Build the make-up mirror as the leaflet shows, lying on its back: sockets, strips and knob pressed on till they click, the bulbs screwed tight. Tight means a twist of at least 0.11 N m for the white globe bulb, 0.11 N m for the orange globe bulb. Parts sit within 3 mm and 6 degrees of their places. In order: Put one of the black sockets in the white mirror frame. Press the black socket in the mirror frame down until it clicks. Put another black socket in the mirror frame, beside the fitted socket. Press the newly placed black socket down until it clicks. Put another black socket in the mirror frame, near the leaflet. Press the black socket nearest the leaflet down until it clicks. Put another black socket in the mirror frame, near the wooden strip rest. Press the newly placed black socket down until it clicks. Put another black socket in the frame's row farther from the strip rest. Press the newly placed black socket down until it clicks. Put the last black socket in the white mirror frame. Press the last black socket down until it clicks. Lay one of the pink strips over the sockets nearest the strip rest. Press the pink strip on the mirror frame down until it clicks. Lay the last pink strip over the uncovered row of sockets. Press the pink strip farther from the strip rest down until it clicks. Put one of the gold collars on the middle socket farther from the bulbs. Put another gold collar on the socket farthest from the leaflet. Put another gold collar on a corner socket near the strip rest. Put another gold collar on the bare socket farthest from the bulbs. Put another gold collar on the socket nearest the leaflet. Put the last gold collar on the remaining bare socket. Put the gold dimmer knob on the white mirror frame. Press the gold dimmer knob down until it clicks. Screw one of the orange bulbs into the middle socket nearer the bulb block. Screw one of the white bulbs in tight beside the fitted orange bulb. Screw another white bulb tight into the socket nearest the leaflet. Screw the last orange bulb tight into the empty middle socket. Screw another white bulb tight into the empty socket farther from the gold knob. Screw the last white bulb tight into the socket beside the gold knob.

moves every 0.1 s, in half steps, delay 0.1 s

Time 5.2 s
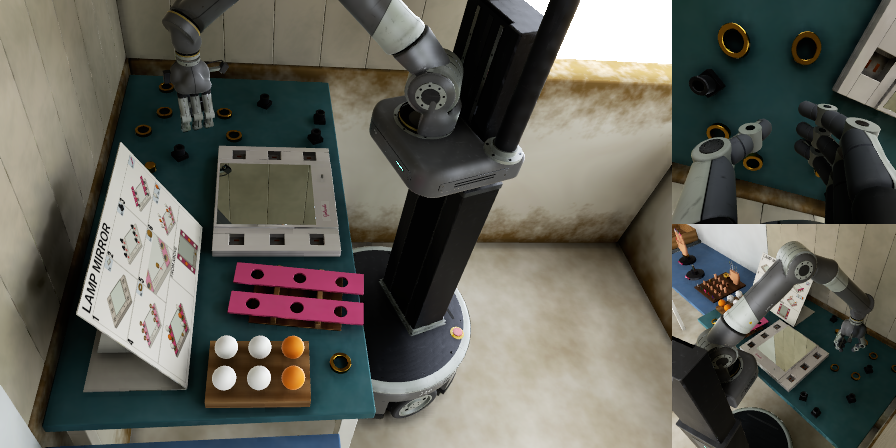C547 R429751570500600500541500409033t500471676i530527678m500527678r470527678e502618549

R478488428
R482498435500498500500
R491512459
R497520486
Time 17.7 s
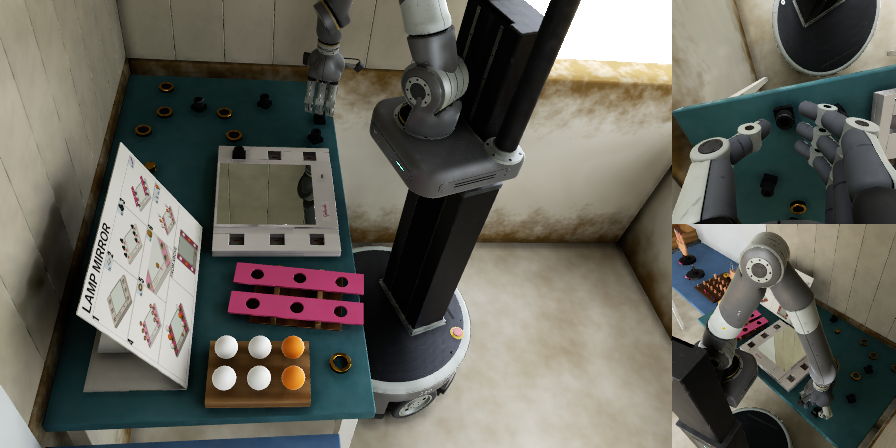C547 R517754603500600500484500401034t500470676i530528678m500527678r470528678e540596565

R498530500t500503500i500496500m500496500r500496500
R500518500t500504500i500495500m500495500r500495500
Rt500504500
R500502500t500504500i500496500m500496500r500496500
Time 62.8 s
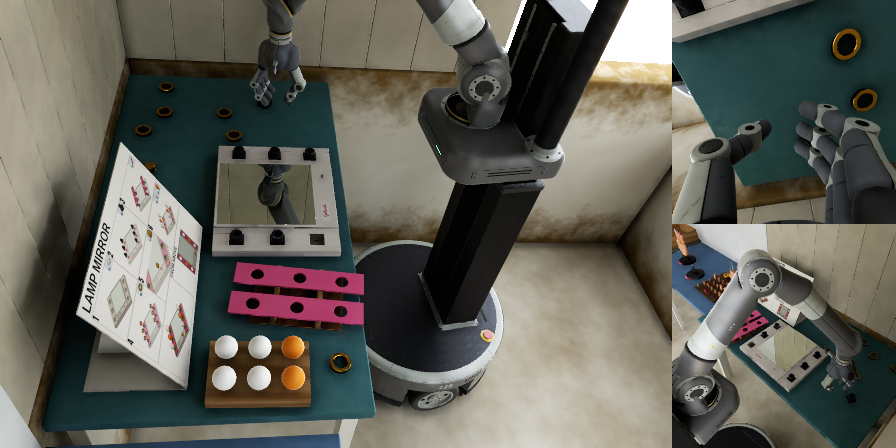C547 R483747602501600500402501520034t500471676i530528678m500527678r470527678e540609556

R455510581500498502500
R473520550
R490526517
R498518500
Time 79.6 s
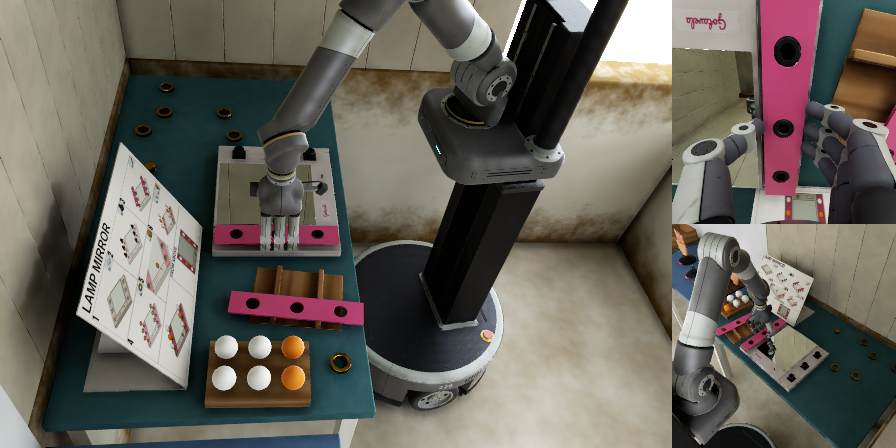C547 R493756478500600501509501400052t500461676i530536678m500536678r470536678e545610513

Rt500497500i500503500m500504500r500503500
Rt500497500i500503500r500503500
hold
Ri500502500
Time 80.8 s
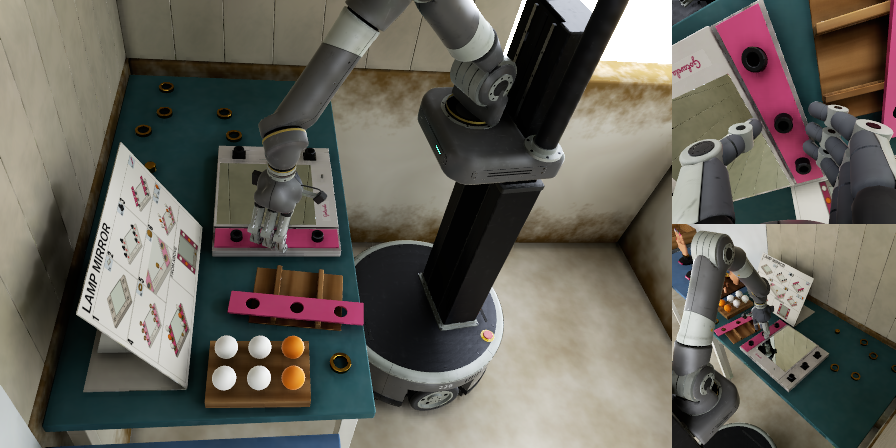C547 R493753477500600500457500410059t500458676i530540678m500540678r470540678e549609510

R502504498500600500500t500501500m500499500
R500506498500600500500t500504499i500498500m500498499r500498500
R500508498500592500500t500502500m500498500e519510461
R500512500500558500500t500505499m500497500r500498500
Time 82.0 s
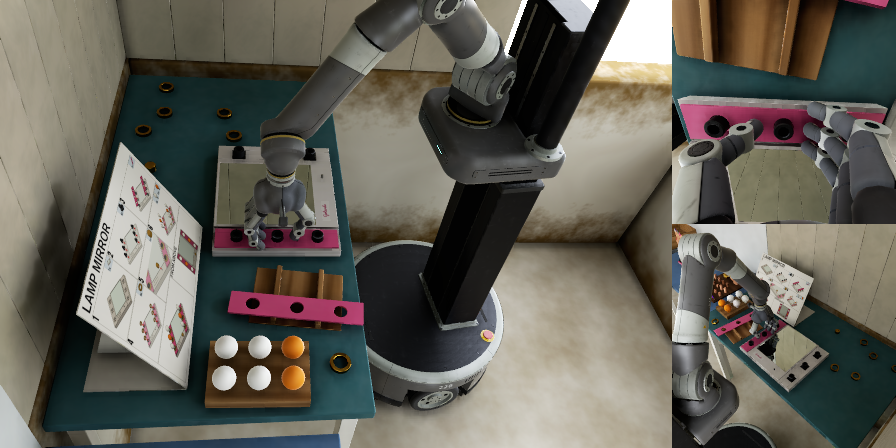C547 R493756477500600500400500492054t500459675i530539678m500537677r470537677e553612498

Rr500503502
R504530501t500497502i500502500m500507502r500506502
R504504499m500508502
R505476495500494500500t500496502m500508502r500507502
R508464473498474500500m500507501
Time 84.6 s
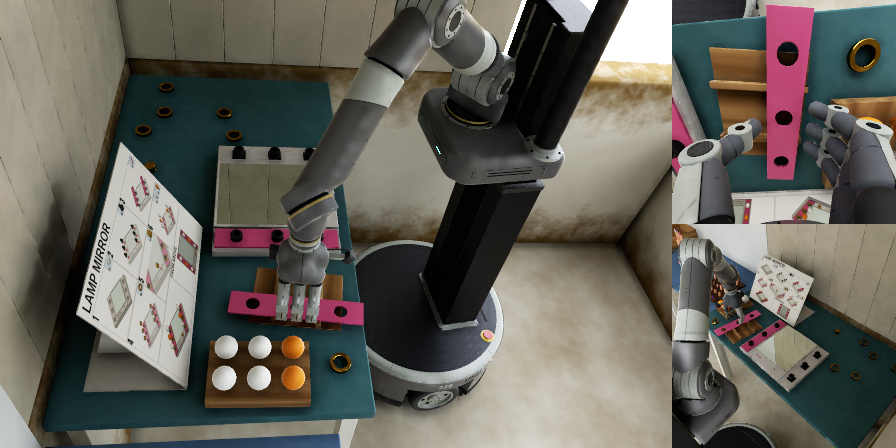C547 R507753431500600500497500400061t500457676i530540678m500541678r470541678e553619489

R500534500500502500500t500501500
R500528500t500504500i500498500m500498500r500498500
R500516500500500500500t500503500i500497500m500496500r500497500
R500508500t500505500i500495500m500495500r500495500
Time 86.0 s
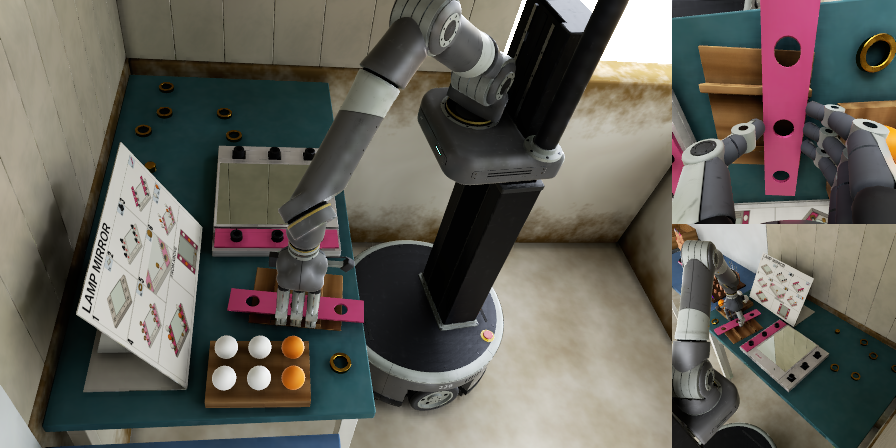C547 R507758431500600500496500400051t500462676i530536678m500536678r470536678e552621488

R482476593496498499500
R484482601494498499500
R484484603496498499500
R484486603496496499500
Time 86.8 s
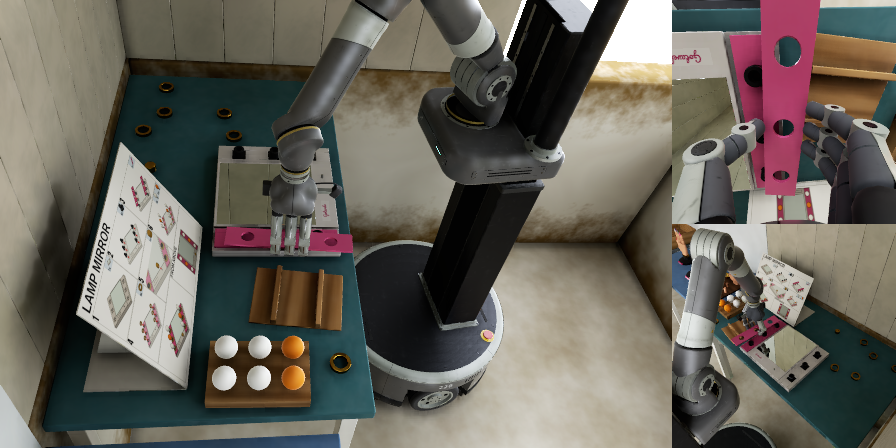C547 R500750473501600493500493400051t500462676i530536678m500536678r470536678e550605517

R484496603498498498500
R482496603498496500500
R482496603496496501500
R482496603496498499500
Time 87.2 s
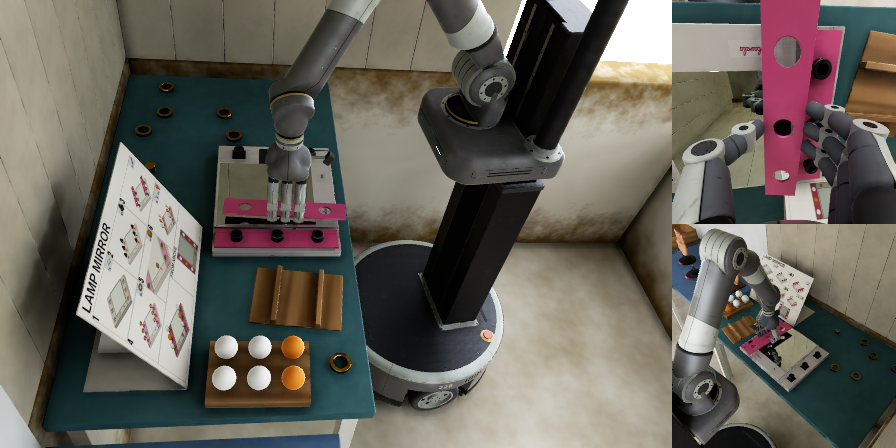C547 R496749496501599490503490401051t500462676i530536678m500536678r470536678e548602532

R484496603496498499500
R482496601496496501500e500498559
R482496603496498501500e502500556
R484498603496498499500e500504559
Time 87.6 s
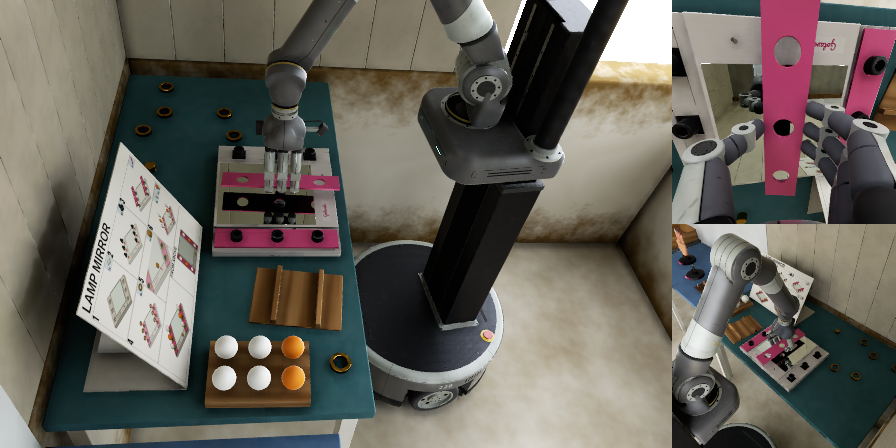C547 R492748519501599486506486401051t500462676i530536678m500536678r470536678e548601546

R484498603496498499500e500506559
R482498601496498501500e502508558
R483502595496496501500e499512555
R485508585e494516547
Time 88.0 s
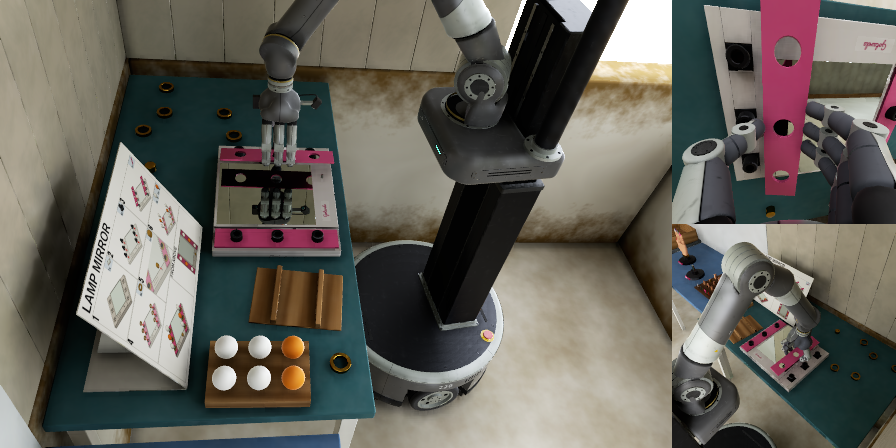C547 R488748542502598482507482402051t500462676i530536678m500536678r470536678e548602560

R491518552498500500500e488516530
R498526518
R500518502
hold
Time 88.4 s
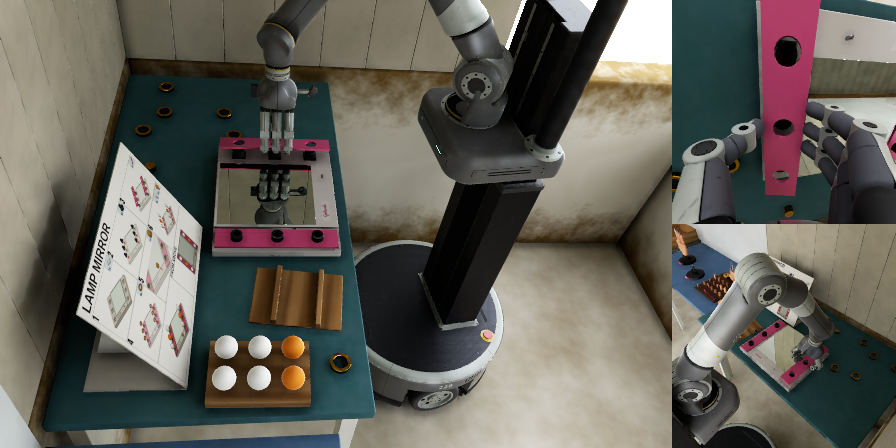C547 R486751554502598480508480402051t500462676i530536678m500536678r470536678e546606568

hold
hold
R500500498
hold
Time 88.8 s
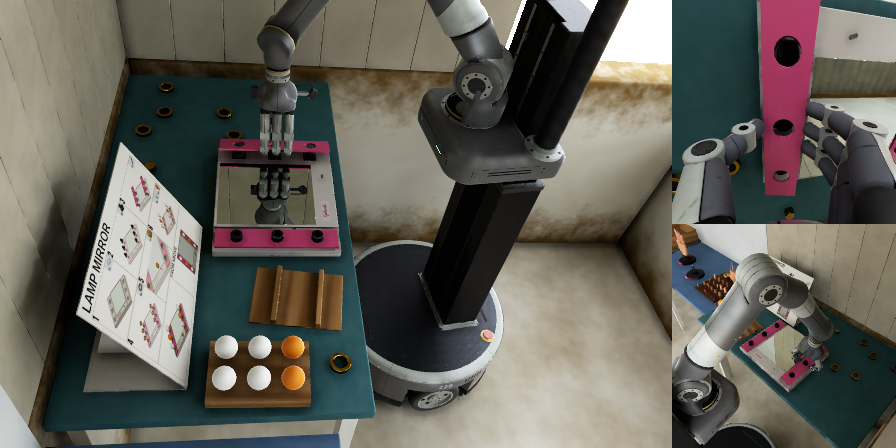C547 R486752554502598480508480402051t500462676i530536678m500536678r470536678e546606567

hold
R500504498
R500510498502500500500
R500510498
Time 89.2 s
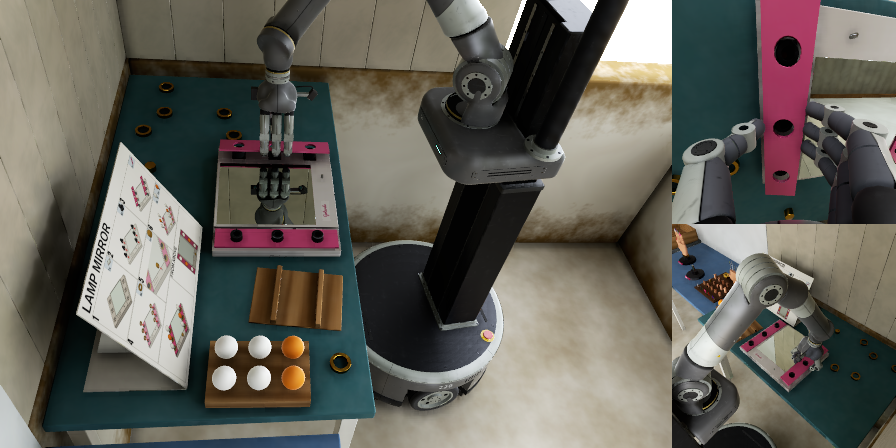C547 R486753554502598480508480402051t500462676i530536678m500536678r470536678e545606567

R500506498
R500504498
R501502494502500502500
R501500492512500502500
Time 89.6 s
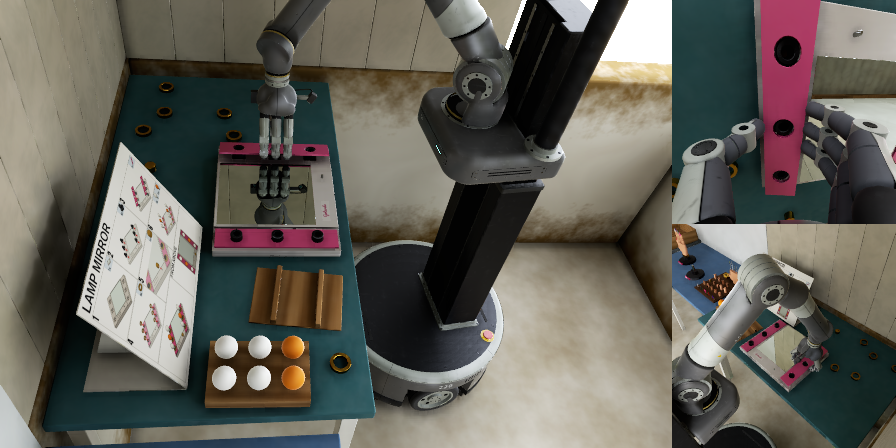C547 R486755553502598481508481402051t500462676i530536678m500536678r470536678e544607567

R501500494520500501500
R501504494524500501500
R501506496525500503500
R500502498516500502500
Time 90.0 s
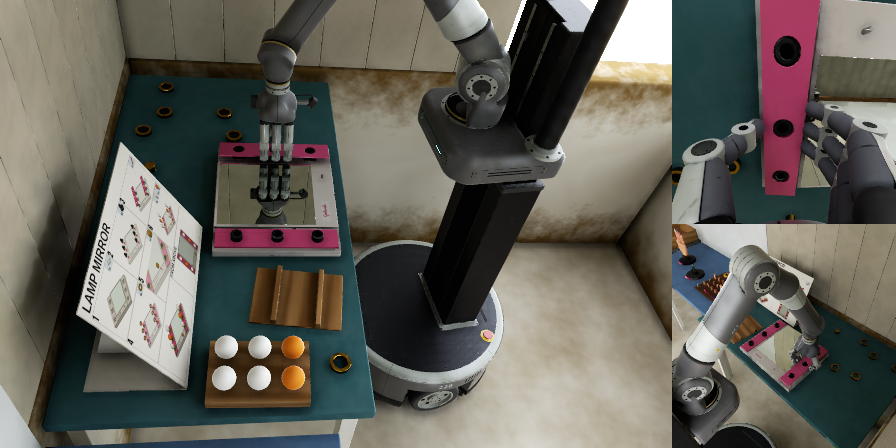C547 R486755552501600496508496400051t500462676i530536678m500536678r470536678e543606557

hold
hold
R500500500
hold
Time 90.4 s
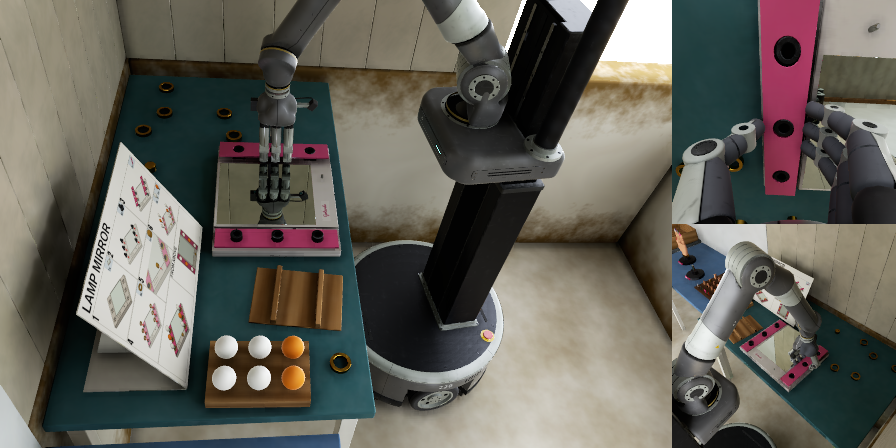C547 R486755553500600501508501400051t500462676i530536678m500536678r470536678e543605551

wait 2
Rt500509498i500496499m500495499r500496499
Rt500503500i500499500m500498500r500499500
Rt500499500i500501500m500501500r500501500
Rt500498500i500502500m500502500r500502500
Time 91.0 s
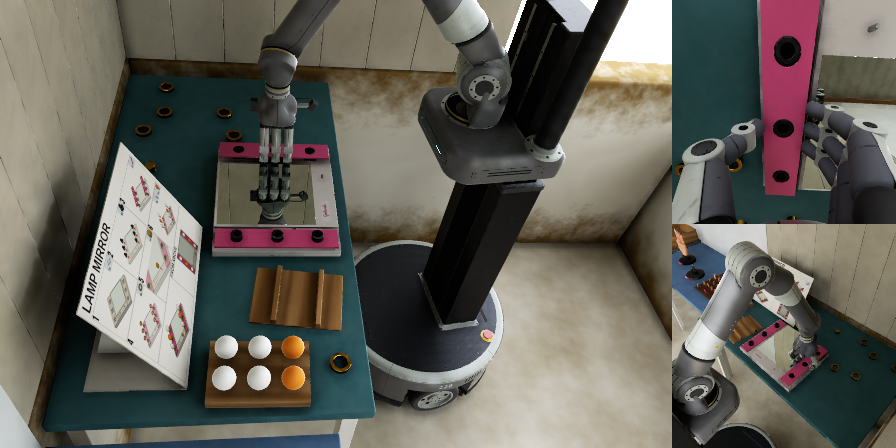C547 R486755552500600501509501400052t500461676i530536678m500536678r470537678e543605551

Rt500497500i500503500m500503500r500503500
Rt500497500i500503500m500504500r500503500
hold
Ri500502500
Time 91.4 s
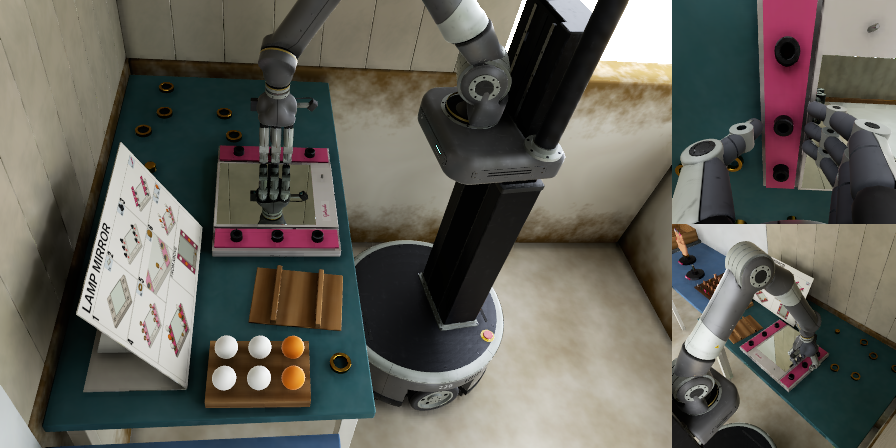C547 R486755552500600501509501400058t500458676i530539678m500539678r470539678e543605551

hold
R500492500
R500486500498506500500
R500488502498544500500
R500494502500582500500
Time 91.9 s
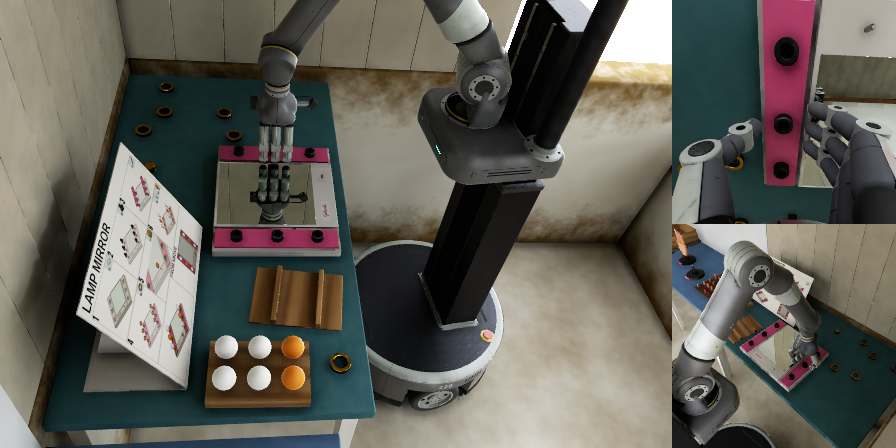C547 R486754552500600500507500400060t500458676i530540678m500541678r470540678e544604551

R500498502500598500500
R500500502500600500500
R501500504500600500500
R500502502500600500500t500501500m500499500
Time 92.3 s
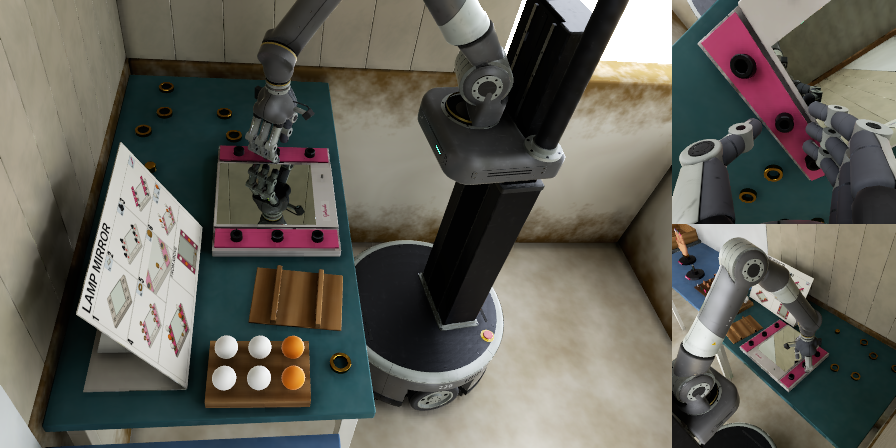C547 R486753553500600500441500420060t500458676i530540678m500541678r470540678e544604545

R500506500500600500500t500504499i500498500m500498499r500498500
R500510502500594500500t500502500m500498500r500499500
R500514502500558500500t500505499i500498500m500497500r500498500
R500516500t500499500m500499500r500499500
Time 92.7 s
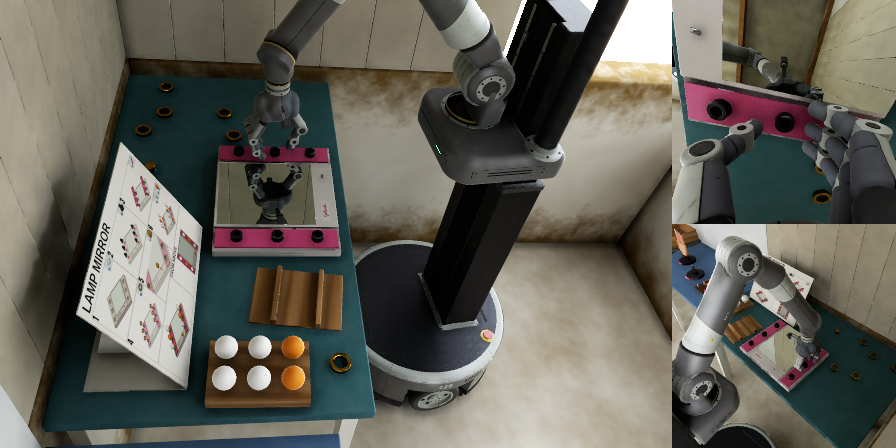C547 R486754553500600500401500483056t500460676i530539678m500539678r470539678e542606538

R500520500t500499500
R500524500
R502530500
R502534500t500499501i500501501m500502501r500501501e481520495
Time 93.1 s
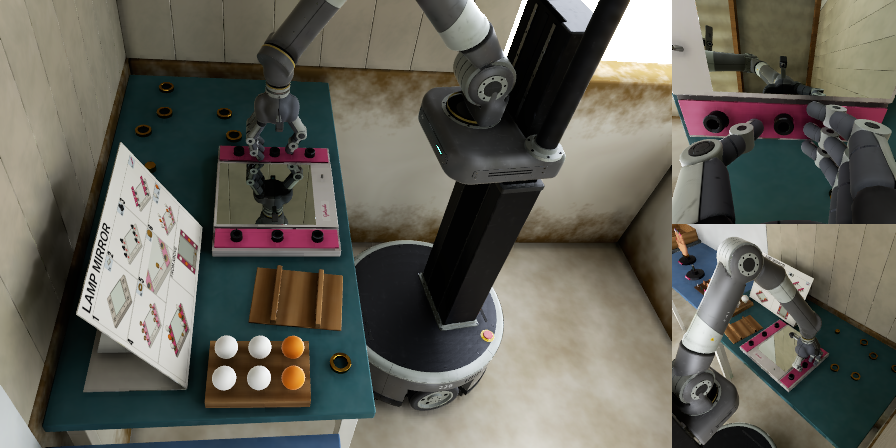C547 R486756553499600500400499492054t500460675i530538677m500537677r470538678e541607537

R502534500r500502501
Ri500502501m500503501
hold
Rt500500502i500503502m500504502r500503502
R502530500t500497502i500506502m500507502r500506502
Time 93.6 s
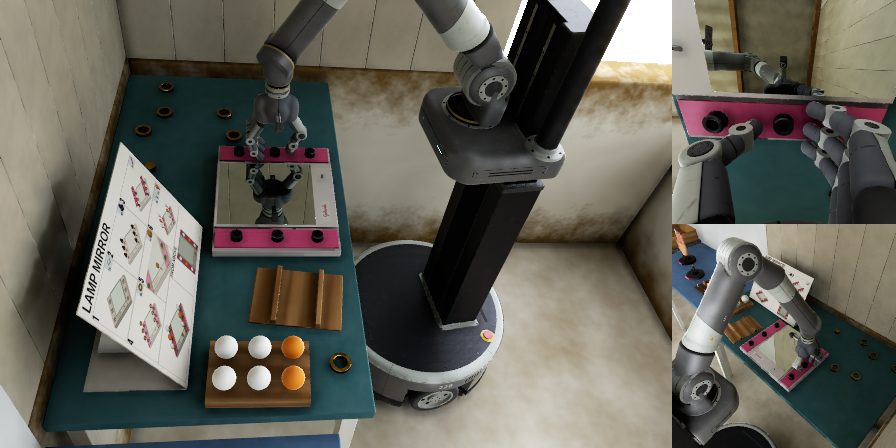C547 R486756553500600500400500492054t500459675i530537677m500537677r470537677e541607536

R502510500m500508502r500507502
R500488502t500496501i500507501m500509501r500507501
R493470505t500496501i500507501m500508501r500507501
R489462510t500499500i500501500m500501500r500501500
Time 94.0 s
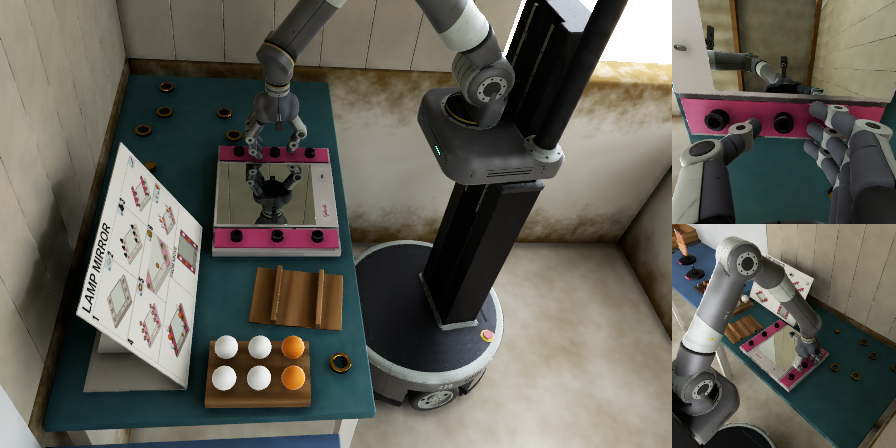C547 R486754554500600500400500491064t500457677i530543679m500544679r470543679e542606536

R487470510t500500499i500498499m500497499r500498499
R487484510m500496499
hold
Ri500499500r500499500
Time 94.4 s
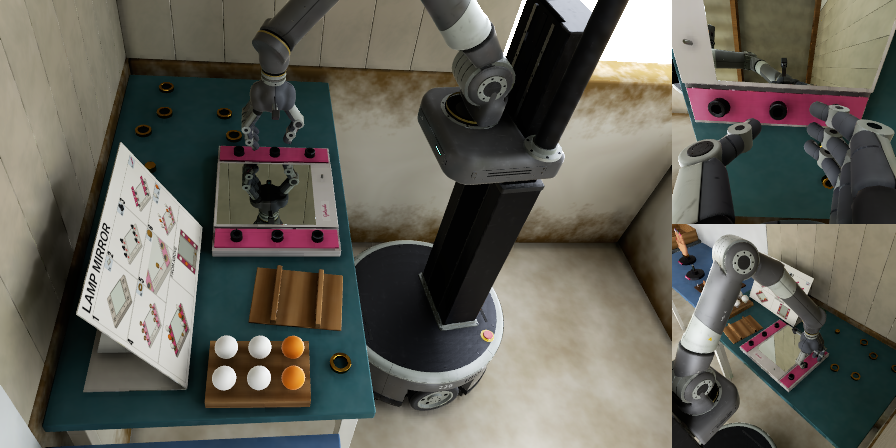C547 R483749556500600500400500491062t500457676i530542678m500542678r470542678e544604537

R500500500
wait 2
Rt500493503i500511502m500507502r500511502
Rt500477505i500535502m500523504r500535502
Rt500462503i500563491m500539502r500563491
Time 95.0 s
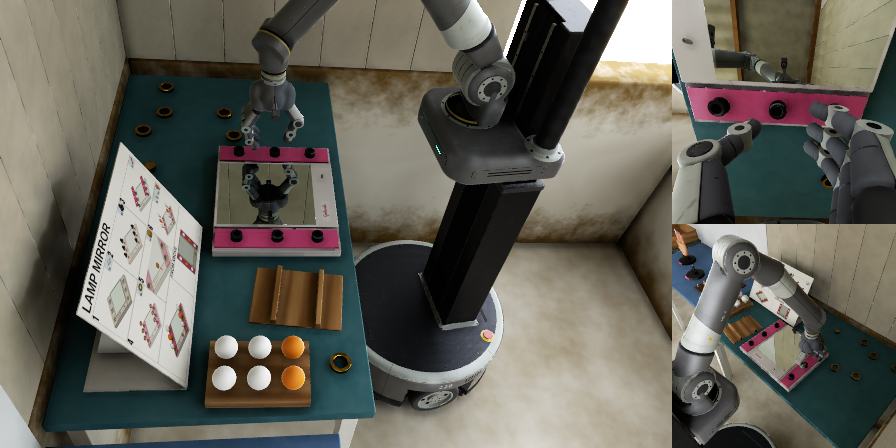C547 R483749556500600500400500491064t500455676i530543679m500543678r470543679e544604537

Rt500459498i500566481m500540498r500566480
Ri500542484m500528496r500547479
Rt500483496i500520488r500524485
Ri500512491r500511492
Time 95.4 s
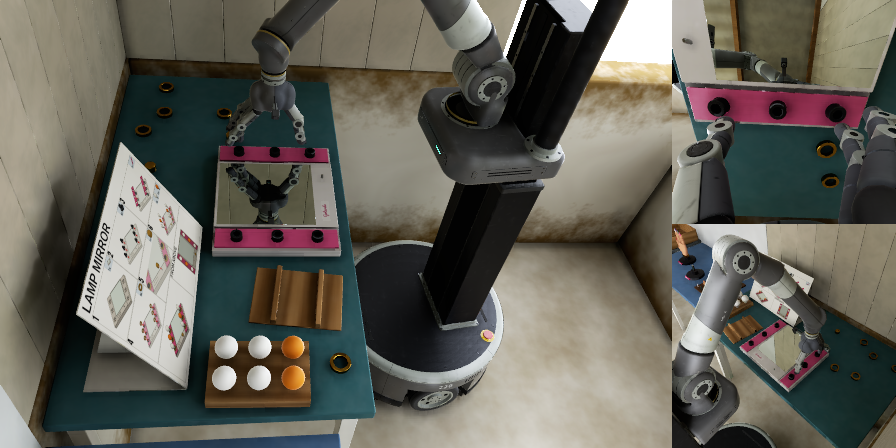C547 R483749556500600500400500491148t500415679i530613666m500586680r470613665e544604537

hold
Rt500503499m500496500
R496502503500502500500t500512500m500488500
R491502507t500511499
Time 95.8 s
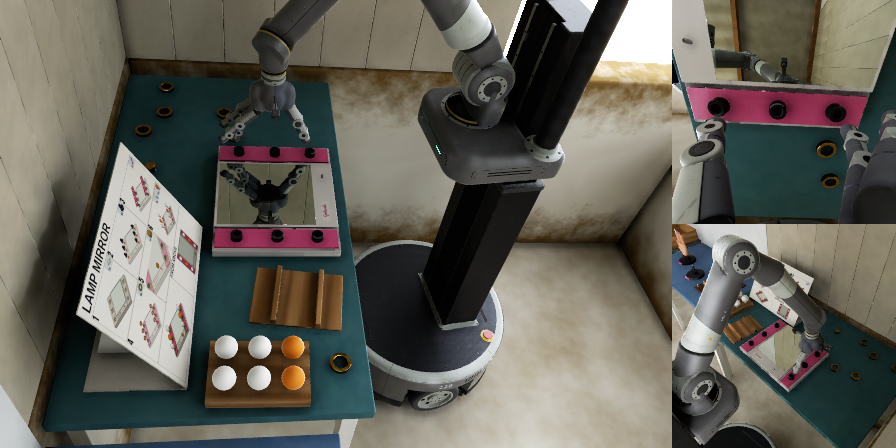C547 R483749556500600500400500491152t500409677i530624658m500590679r470625657e544604537

R489502508500502500500t500509499m500490499
R491502507t500508499m500490499
R489502510500502500500t500507500m500489500
R484502512500504500500t500507500m500489500
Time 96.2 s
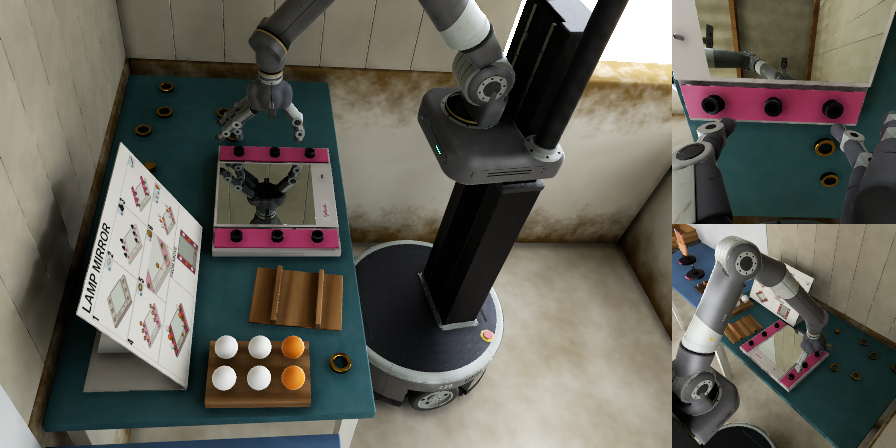C547 R481749557500600500400500492130t500422676i530624657m500574678r470625657e543605537

R476504517500504500500t500507500m500488500
R474504520500504500500t500507500m500489500
R472504520500506500500t500507499m500488500
R473504522500506502500t500508499m500488500
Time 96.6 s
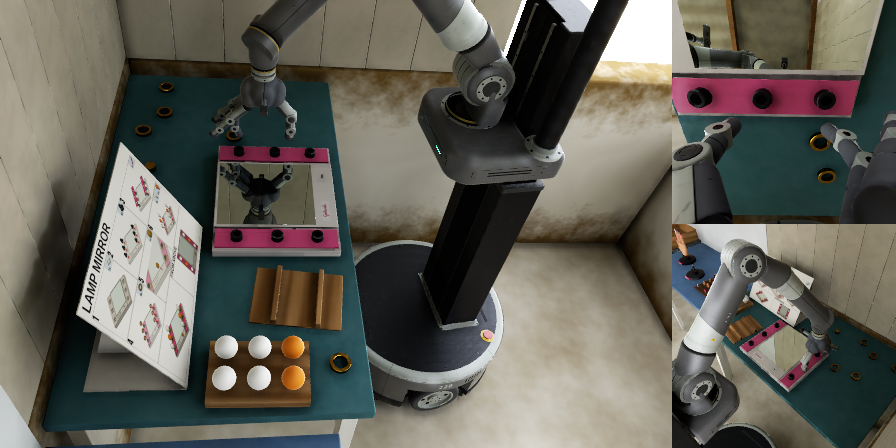C547 R476750561500600500400500495108t500430676i530624657m500560678r470625657e539608538

R471506522500506502500t500508499m500488498
R469504522500506500500t500509500m500488493
R469504522500506500500t500509500m500488487
R469506524500506500500t500510500m500489484
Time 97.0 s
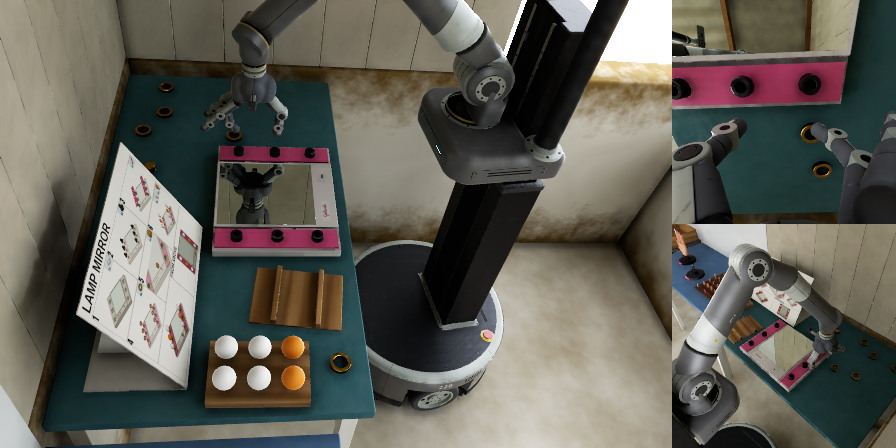C547 R470751566500600500400500500084t500438676i530624657m500545676r470625657e535612540

R469506522500504500500t500510500m500496493
R470506520500504502500t500511496m500498495
R472508520500506502500t500512490m500499498
R476510519t500512485m500499497
